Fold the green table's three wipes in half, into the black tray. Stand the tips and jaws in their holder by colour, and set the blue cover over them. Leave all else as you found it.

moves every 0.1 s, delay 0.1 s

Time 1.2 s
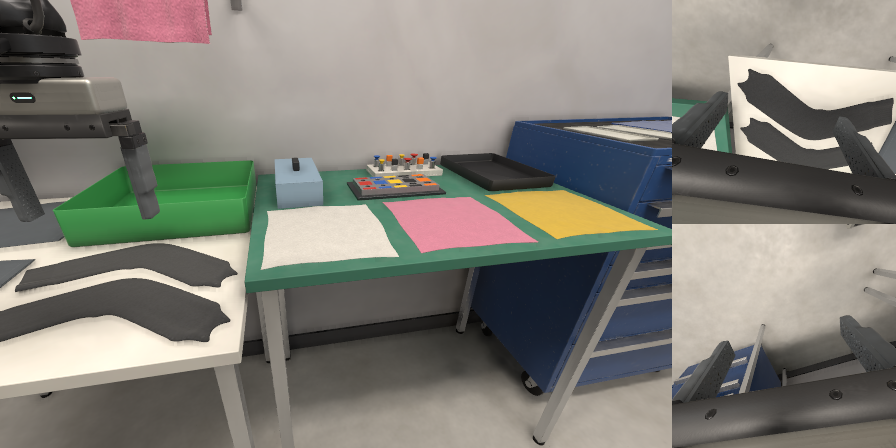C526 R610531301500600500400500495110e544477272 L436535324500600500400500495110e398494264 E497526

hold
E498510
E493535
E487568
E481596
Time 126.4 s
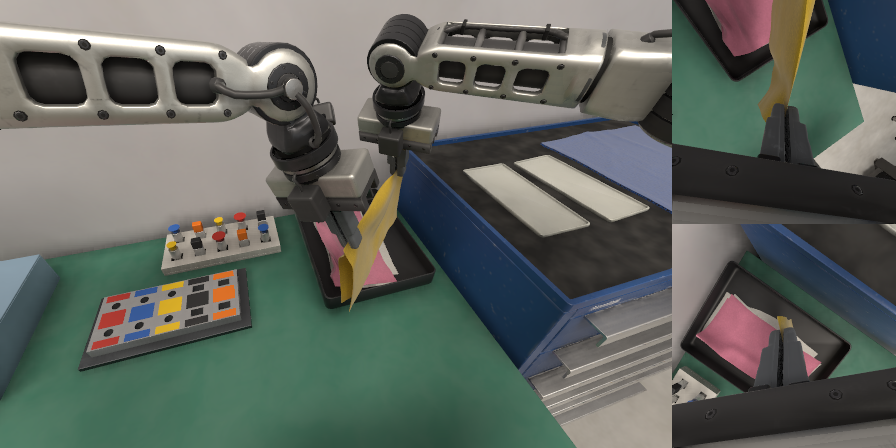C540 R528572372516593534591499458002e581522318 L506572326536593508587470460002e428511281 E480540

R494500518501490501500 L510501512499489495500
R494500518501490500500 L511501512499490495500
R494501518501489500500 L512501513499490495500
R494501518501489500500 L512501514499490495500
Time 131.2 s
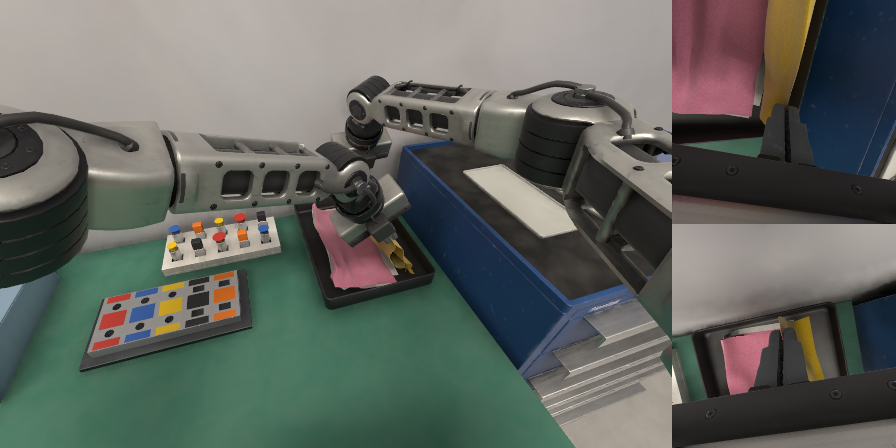C540 R508595402492591540595495529002e559536325 L523596353542583536582448525002e450526287 E480540

R489509497501500498500 L489508496499500503500e493501500
R489509496501500498500 L488509497499500503500e491505500
R489509496501500498500 L489509497499500503500
R488510497501500498500e488499500 L490509496499500503500
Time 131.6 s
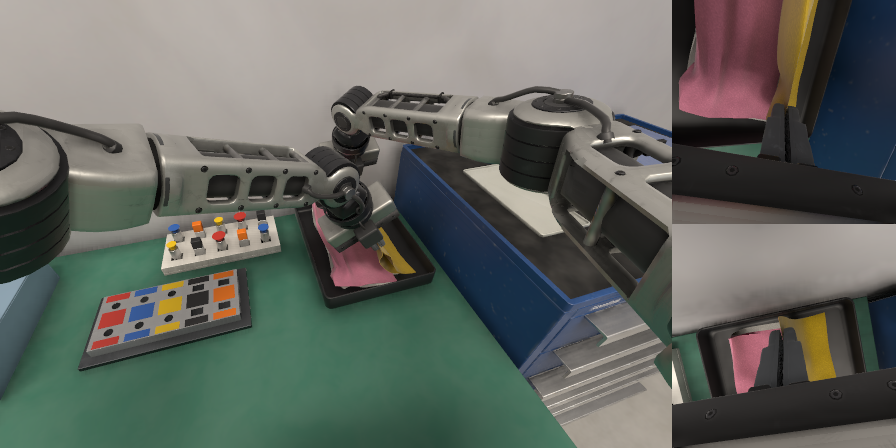C540 R503598400495591542595492529002e555537325 L518599351538586535584452526002e447527287 E480540

R489510497501500498500e488500500 L489509497499500503500
R489509497501500498500 L489510497499500503500
R490511496501500498500 L490511496499500503500
R490510497502500498500 L490510496499500503500e493506500
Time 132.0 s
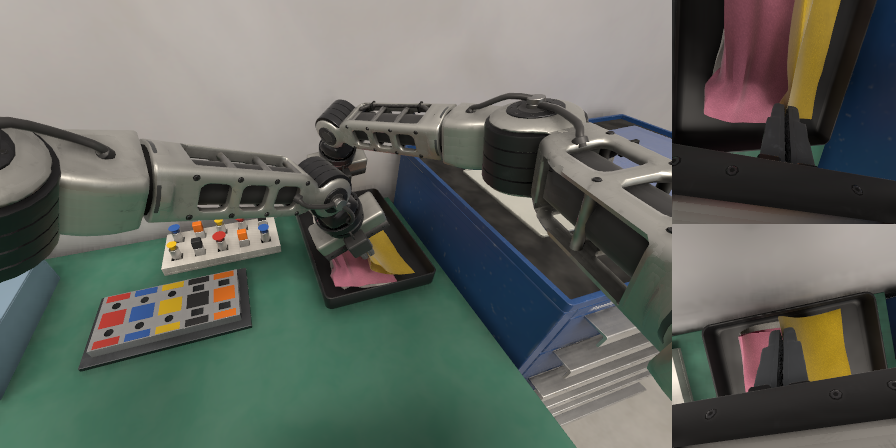C540 R498603399498590543595488529002e549538325 L513604350534588534586456526002e446527287 E480540

R490510497 L489510497499500503500e492508500
R489511497501500498500 L489510497499500504500e494507500
R490511497501500498500 L490511497499500504500e498503500
R490511496501499499500 L490511497499500504500
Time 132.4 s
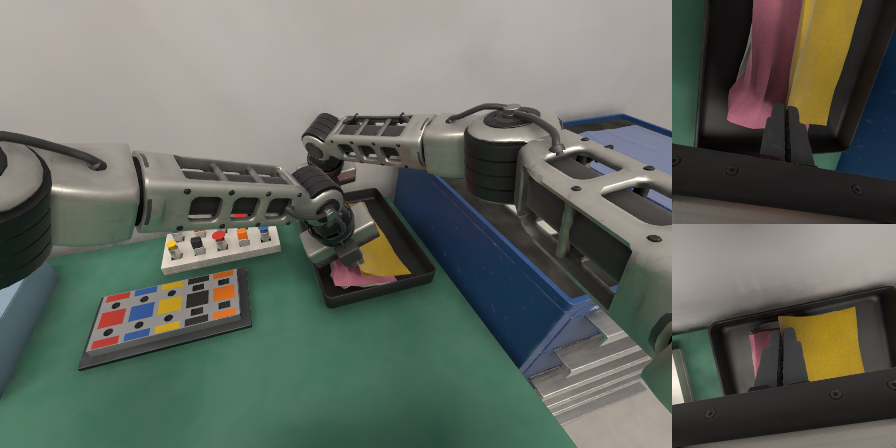C540 R494608397501589545595485529002e544541324 L509608348529590532588461527002e443530287 E480540

R491509497501500499500 L491510497499500503500
R492508498501500499500 L493508497499500503500e496507500
R495506499501500499500 L494506498
R497504499 L496504500
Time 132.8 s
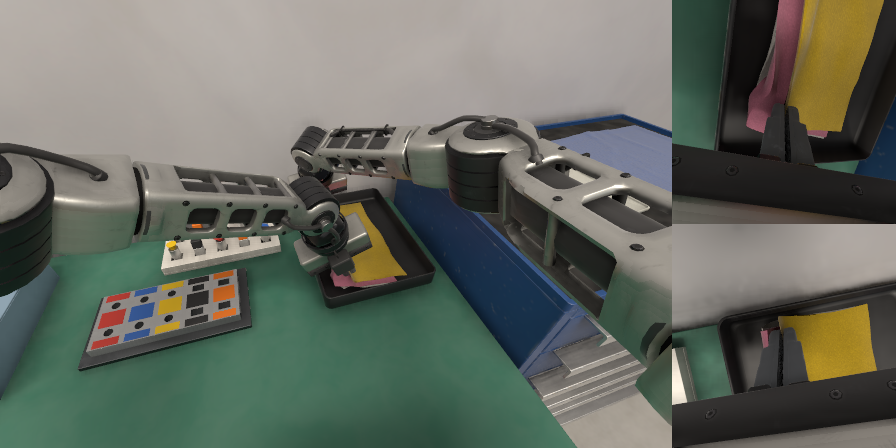C540 R491611396502589546594483529002e541543324 L505612347526591531590465527002e442532287 E480540

hold
hold
hold
R499499500500500500506 L500499499500500501506
R499499500500500500512 L500499499500500501512
